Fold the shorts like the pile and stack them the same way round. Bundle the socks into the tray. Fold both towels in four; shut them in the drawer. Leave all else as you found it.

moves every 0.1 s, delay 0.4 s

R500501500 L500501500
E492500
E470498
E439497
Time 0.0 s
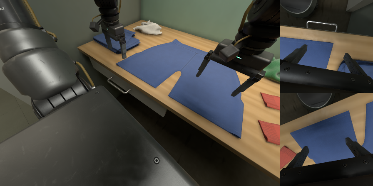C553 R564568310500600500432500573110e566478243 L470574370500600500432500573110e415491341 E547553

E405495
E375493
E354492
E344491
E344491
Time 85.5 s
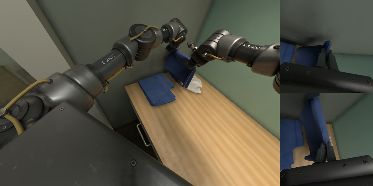C552 R584602393528566570570436532006e587537290 L562602439521563575569436533007e499551348 E532552

R491512495 L491511496
R489512494499501499500 L490511495
R489511494 L488512495500500500500
R488511494499501499500 L488512494
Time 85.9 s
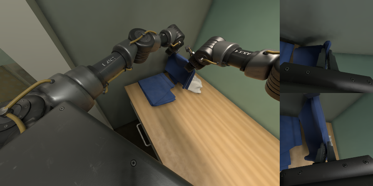C552 R584607393529565570568435532006e586540291 L562608439523561576568434532007e496553350 E532552

R488511493 L487511494
R486512493499501500500 L487511494
R487511493499501500500 L487511494
R488511494499501499500 L488511494
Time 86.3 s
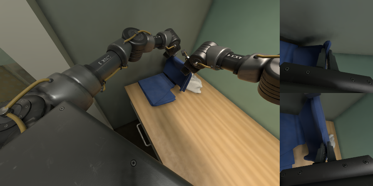C552 R580612391531565569568434532006e584542292 L558612437523561576568434532007e489554355 E532552

R489511494 L488511494
R490512494 L489511495
R490512494 L490512495
R490511494 L490512495
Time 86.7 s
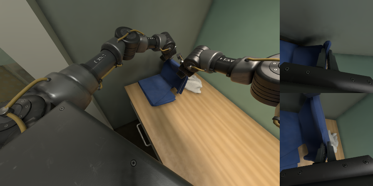C552 R574617388532566568568434532006e581545293 L553617435523561576568434532007e481554358 E532552

R490511495 L490512495
R489511495 L489511495
R489511494e499512500 L489511495
R489511494e500514502 L490511495
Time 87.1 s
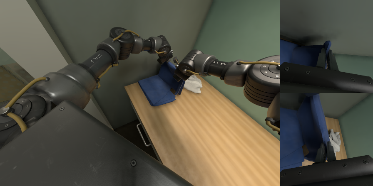C552 R570621386532566568568434532006e579547294 L548621433523561576568434532007e476556360 E532552

R490511494e497510501 L490511495
R490511495 L490511495
R490511495 L488511495
R489511494 L488511495
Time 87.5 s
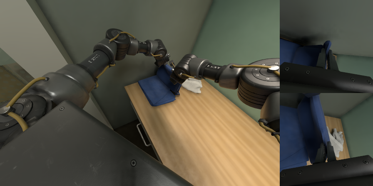C552 R566625384532566568568434532006e579551294 L544625431523561576568434532007e472557361 E532552

R489511494 L489511495
R489510494 L490511495
R489511494e496511501 L490510495
R489511494e498515500 L489510495e491500502
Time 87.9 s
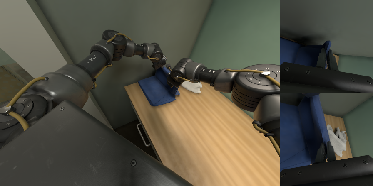C552 R562630382532566568568434532006e576554295 L539630429523561576568434532007e467559362 E532552

R489511494e498514500 L488511495
R490510495 L489510495
R489511494 L489511494
R489510494 L489510495
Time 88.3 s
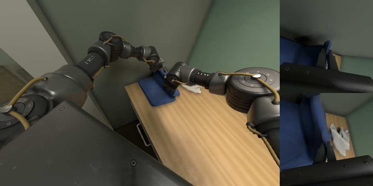C552 R557634380532566568568434532006e574559295 L535634427523561576568434532007e463560363 E532552

R491509495 L491508496
R494506497e498509499 L493506497
R497503498 L496504498
hold
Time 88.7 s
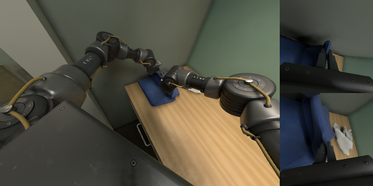C552 R553638378532566568568434532006e572562295 L531638425523561576568434532007e460561364 E532552

hold
hold
hold
hold
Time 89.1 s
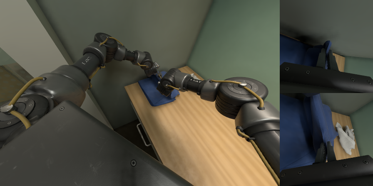C552 R550640377532566567568434532006e572565295 L528640423523561576568434532007e458562364 E532552

Re503505499
R500501500e510518496
Re514528493
Re514531491
Re512531490
Re510531489
